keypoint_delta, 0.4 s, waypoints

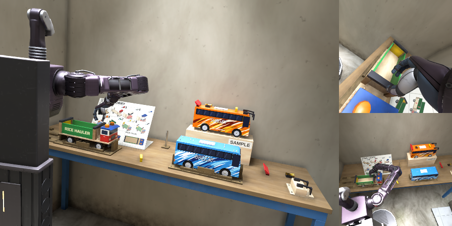R -386 391 1474, 0 100 0, -93 0 35, 32, tips 12 17 105, 20 61 106, 5 61 106, -8 34 56, -17 33 50. Base. Camera 1358, 2 20 98, 99 -11 0

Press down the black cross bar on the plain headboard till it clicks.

R500497499504500499496500502t500500500i500500500m500500500r500500500l499500499 B500500500
